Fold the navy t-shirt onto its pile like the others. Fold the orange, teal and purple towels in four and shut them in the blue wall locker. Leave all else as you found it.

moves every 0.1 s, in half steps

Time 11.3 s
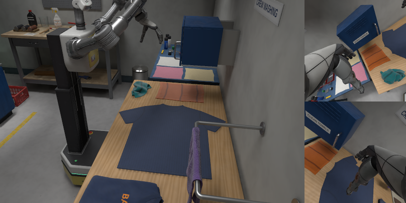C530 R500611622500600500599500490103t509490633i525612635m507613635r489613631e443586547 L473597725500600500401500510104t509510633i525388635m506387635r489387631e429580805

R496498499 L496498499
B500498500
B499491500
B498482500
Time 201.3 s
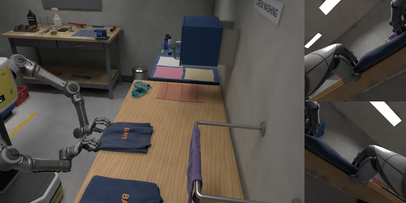C530 R422741520598510485510401499031t514525634i525572636m506572635r489572632e318720472 L429741567598511485490599502031t514475634i525428635m506428636r489428631e353707637

Rt501504500i500495500m500495500r500494500 Lt501496500i500505500m500506500r500505500
Ri500494500m500495500r500494499 Lt501496500i500506500m500506499r500505500
Rt501504501i500494500m500495500r500494499 Lt501496500i500506500m500507499r500505500
Rt501504500i500493499m500494499r500494500 Lt501496500i500507499m500507499r500505500
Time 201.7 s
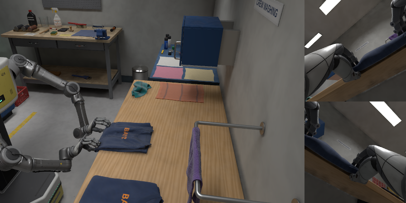C530 R422741520598510485510401499023t515528634i525568636m506568636r489566631e318720472 L429741567598510485490599502022t515471634i525433636m506433636r489434631e353707637

Rt501505500i500492499m500494499r500495500 L500498500t501495500i500508499m500507499r500505500
Rt501507500i499492499m500494499r500494500 Lt501495500i499508499m500505499r500505500
Ri499497499m500494500r500493499 Lt501495500i499508499m500502499r500505500
Rt501508500m500493500r500493499 L500502500t501495500i499503499r500505500
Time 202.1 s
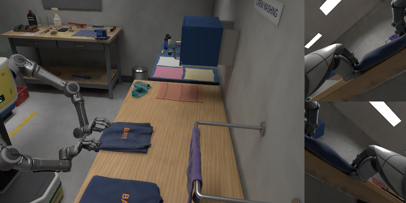C530 R422741520598510485510401499016t515532635i525564637m507564636r489560632e318720472 L429741567598510486490599502015t516467634i525437637m507436636r489440632e353707637

Rt501508499m500493499r500493499 Lt501495500r500506500
Rt502509499m500497498r500493499 Lt501494500r500506500
Rt502509499r500493499 Lt501494500r500506499
Rt501510497i499494498m500493497r500498498 Lt501493500
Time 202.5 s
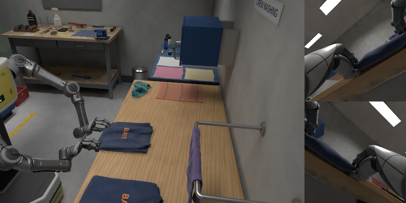C530 R422741520598510485510400499012t516536635i525566636m507564637r489557633e318720472 L429741567598510485490599502012t516463635i525435637m507435636r489445632e353707637

Rt502522492i498487496m499489496r500498498 Lt501492499
Rt504533485i497480492m499485494r500497498 Lt501495499i499505499m500503499r500498499
Rt504534484i497479491m499484493r500493497 Lt502483494i498512496m500507497r500498499
Rt504532484 Lt503471488i497520493m500511496
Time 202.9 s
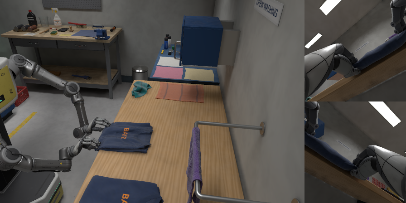C530 R422740520598510485510400499007t517541634i525564636m507564637r489558633e318720472 L429741567598510485490599502009t517460635i525435637m507435636r489444631e353707637

R500504500t504532485 Lt505464483i496524490m499513495
Rt504532485 Lt504466483m499512495
Rt504532485 Lt504467484
R500504500t504532485 L502500500t504468484
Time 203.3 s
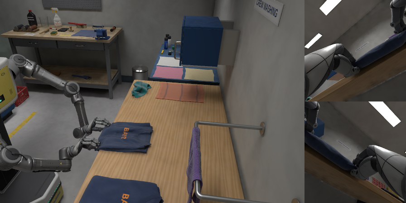C530 R422740520598510485510400499007t517541634i526564636m508563637r488558632e318720472 L429741567598510485490599502004t517457634i520436636m506437636r489443632e353707637

R500502500t504532485 Lt504468484
R500502500t504532485 L502498500t504468484
R500500500t504532485 Lt504468484
Rt504532485 L501498502t504468484
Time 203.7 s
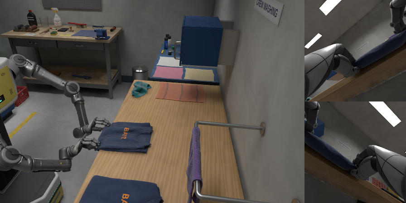C530 R422740520598510485510400499006t517541634i525563635m508563637r488558632e318720472 L429740566598510485490599502004t517456634i520436636m506437636r489443632e353707637

R500500500t504532485 L501498502t504468484
Rt504532485 L502496500t504468484
R500500500t504532485 L502496500t504468484e505494495
R500498502t504532485 L501496502t504468484
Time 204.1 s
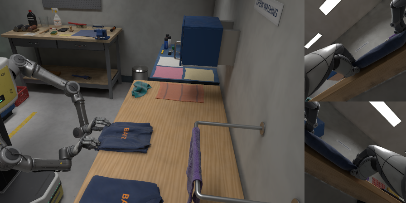C530 R422740520598510485510401499006t517541634i525563635m508563637r488557632e318720471 L429740566598510485490599502004t517456634i520436636m506437636r489443632e353706637

Rt504532485 Lt504468484
R500498500t504532485 L501496502t504468484
R500498500t504532485 Lt504468484
R500498500t504532485 L500496500t504468484
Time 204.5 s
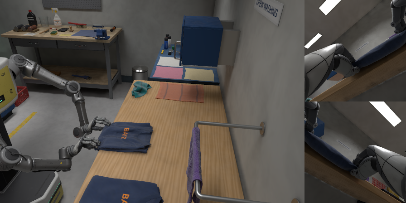C530 R422739520598510485510401499006t517541634i525563635m508563637r488557632e318720471 L429739567598510485490599502003t517456634i520436636m506437636r489443632e354706637

R500498500t504532485 Lt504469484
Rt504532485 L500496500t504469484
R500498500t504532485 Lt504469484
Rt504532485 Lt504469484
Rt504532485 Lt504469484
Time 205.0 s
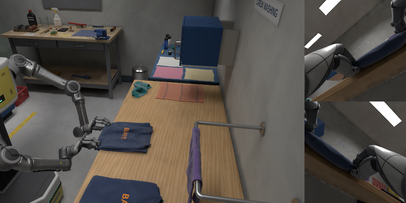C530 R422739520598510485510401499006t517541634i525563635m508562637r488557632e318720471 L429739567598510486490599502003t518456634i520436636m506437636r489443632e354705637

Rt504532485 Lt504469484
Rt504532485 Lt504469484
Rt504532485 Lt504469484
Rt504532485 Lt504469484
Rt504532485 Lt504469484
Rt504532485 Lt504469484
Rt504532485 Lt504469484
Rt504532485 Lt504469484
Rt504532485 Lt504469484
Rt504532485 Lt504469484
Rt504532485 Lt504469484
Rt504532485 Lt504469484
Rt504532485 Lt504469484
Rt504532485 Lt504469484
R498496500t504532485 Lt504469484
R498490500501500502500t504532485 L500490502499500504500t504469484
R498480500502500507500t504532485 L498480501500500506500t504469484
R498462500503500513500t504532485 L498460501501500513500t504469484
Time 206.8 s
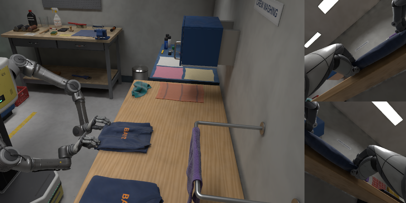C530 R422737520598513485513401498005t517541634i525563635m508562637r488556632e318719469 L429737567598513486487599502003t518456634i520436636m506438636r489443632e355704639

R498444500503500519500t504532485e500474459 L498444501503500519500t504469484
R498428500502500523500t504532485e501468455 L498428501504500524500t504469484
R498422500504500526500t504532484e500468459 L498422500504500526500t504469484e522432545
R502420500504500524500t504533484e504468466 L504420499502502523500t504469484e519432538
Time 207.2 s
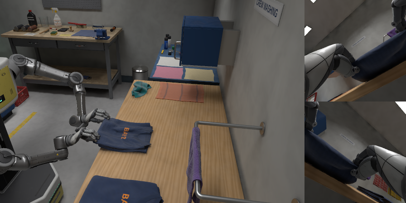C530 R422724519594530485530405495005t517540634i525562635m508562637r489555631e317713459 L429724567594530487470595505003t518456634i520436636m506438636r489443632e359691649

R508420500503498519500t504533484e513468474 L511420499501502521500t504469484e515436531
R517422498503500519500t504533484e519466482 L517424498503500519500t504469484e515440524
R524426496503500519500t504533484e524462487 L523424498503500519500t504469484e514440518
R528424495503500519500t504533484e529458493 L528424497503500519500t504469484e513438514
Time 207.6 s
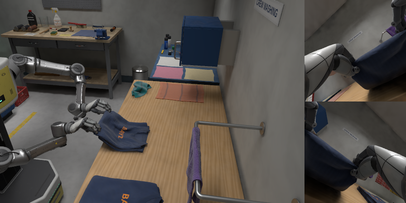C530 R426709519588545487545411493005t517540634i525562635m508561637r489554631e320705455 L433709566588545487456589507003t517456634i520436636m506438636r489443632e362678655

R531424493501500519500t504533484e532454496 L532424496501500519500t504469484e512438509
R533426494501500519500t504533484e535450499 L532426496501500521500t504469484e511438505
R534424494503500519500t504534484e536446503 L534424496503500521500t504469484e510438502
R532424496503500519500t504534484i497482493e536444505 L532424496503500519500t504469484e509438498
